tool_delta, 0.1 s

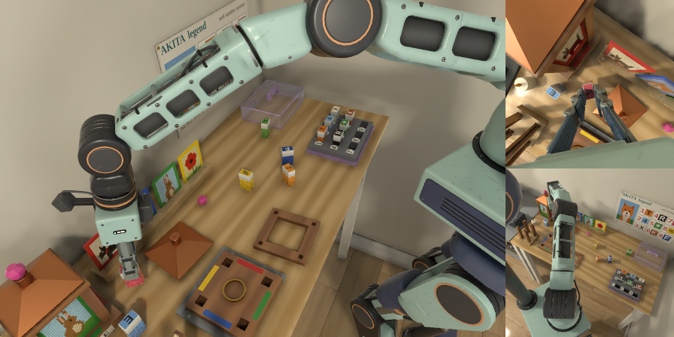R -268 552 347, -17 98 -6, -32 0 95, 19. Base. Camera 642, -4 68 74, 100 6 0

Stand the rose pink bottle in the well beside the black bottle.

R492506449498500515495 B500500500
